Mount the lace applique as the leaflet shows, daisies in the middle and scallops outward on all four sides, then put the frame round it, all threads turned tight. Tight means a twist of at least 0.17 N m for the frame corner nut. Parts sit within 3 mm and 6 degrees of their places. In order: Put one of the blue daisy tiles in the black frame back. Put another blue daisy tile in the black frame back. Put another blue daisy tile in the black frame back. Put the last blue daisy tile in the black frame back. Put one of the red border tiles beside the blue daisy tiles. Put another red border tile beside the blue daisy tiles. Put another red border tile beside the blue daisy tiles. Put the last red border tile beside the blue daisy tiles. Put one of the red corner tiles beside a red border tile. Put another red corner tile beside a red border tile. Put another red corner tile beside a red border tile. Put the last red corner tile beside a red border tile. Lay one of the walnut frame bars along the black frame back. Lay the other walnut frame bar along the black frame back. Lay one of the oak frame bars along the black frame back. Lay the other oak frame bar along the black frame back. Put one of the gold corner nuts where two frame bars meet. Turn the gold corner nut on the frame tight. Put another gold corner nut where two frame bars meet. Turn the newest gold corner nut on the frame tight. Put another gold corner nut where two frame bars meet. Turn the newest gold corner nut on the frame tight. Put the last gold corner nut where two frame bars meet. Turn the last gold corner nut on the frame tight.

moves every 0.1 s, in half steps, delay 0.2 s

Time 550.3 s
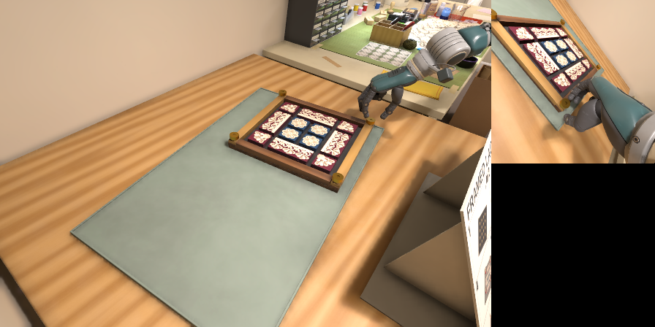C541 R593613435496600501401496515032t515524624i524570625m506571625r490540566l479539560e697547446

hold
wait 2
R499500496
hold
R497500490500498500500
R490502483
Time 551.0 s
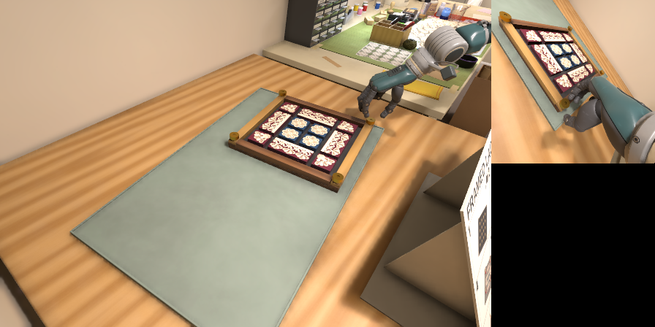C541 R593613435496600501400496509032t515523624i524570625m506571625r490540566l479539560e698545446

R487504481500500500500
hold
R499500494
hold
hold
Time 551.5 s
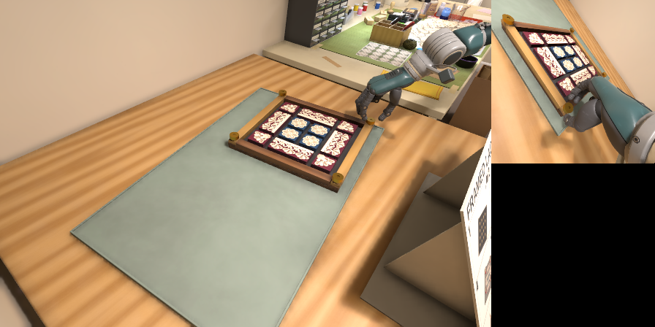C541 R591614432496600500400496508032t515523624i524570625m506571625r490540566l479539560e696546447

hold
hold
R498498498
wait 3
R501510496t500505500i500497500m500495500
R501520496
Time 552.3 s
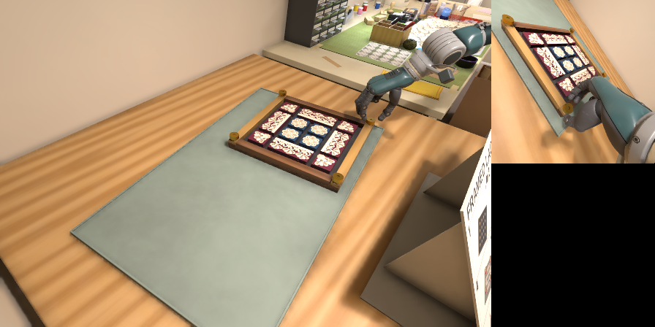C541 R591613432496600500400496508032t515523624i524570625m506571625r490540566l479539560e695546447

Rt500505500i500497500m500495500
R500504498t500504500i500497500m500495500
Rt500503500i500497500m500495500
Rt500504500i500497500m500498500
Rt500499500i500496501m500501500
